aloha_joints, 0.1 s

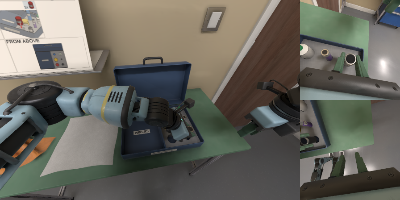R joints 137 77 -92 133 98 -93 46, 384 -327 147, 8 2 -100, 18 -98 -1, 29. L joints 118 11 -98 106 69 -40 23, 430 -166 75, 11 -70 -71, -99 -16 1, 28. Torso joints 344. Base. Head 0 44. Camera 217 0 458, 72 0 -69, 0 -100 0
[2.068, 0.187, -1.707, 1.842, 1.210, -0.696, 0.404, 0.26, 2.389, 1.341, -1.610, 2.319, 1.715, -1.632, 0.805, 0.27, 0.344, 0.000, 0.000, 0.000, 0.002, 0.768]

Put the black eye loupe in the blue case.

[2.058, 0.186, -1.712, 1.842, 1.195, -0.692, 0.408, 0.20, 2.389, 1.341, -1.610, 2.319, 1.715, -1.632, 0.805, 0.27, 0.344, 0.000, 0.000, 0.000, 0.001, 0.767]
